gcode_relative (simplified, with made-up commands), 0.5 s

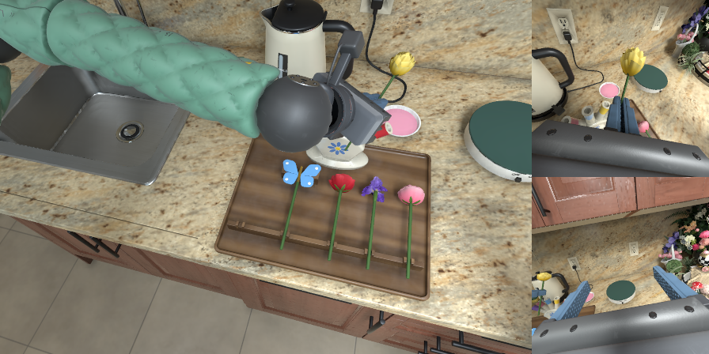R 537 -553 353, 100 2 -7, 3 -100 7, 110. L 709 -196 232, 75 -41 -51, -50 -86 -5, 3. Camera 296 -197 631, 48 25 -84, 36 -93 -7

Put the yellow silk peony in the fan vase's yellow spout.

T1 G91 G1 X0.0 Y-0.1 Z0.0
T2 G91 G1 X34.3 Y-32.7 Z20.5 A4.5 B-19.2 C2.9 S4.8
